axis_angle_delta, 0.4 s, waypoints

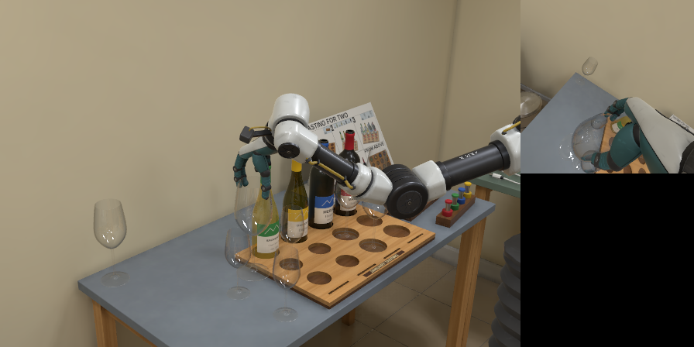R 570 -491 393, 0 0 -100, 15 -99 0, 68, tips 15 5 124, 24 88 125, 6 89 125, -10 42 56, -22 42 51. Base. Camera 1220 667 989, -46 -80 -39, -87 50 0

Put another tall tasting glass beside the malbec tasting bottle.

position: -1.2 -0.6 11.9; rotation: 0.03 0.02 -1.00 8.2; gripper: 5.4; thumb: 0.1 2.9 -0.3; index: -0.1 -1.6 0.0; middle: 0.0 -1.4 -0.2; ring: 0.0 0.0 0.0; little: 0.0 0.0 0.0
base: 0.0 0.0 0.0
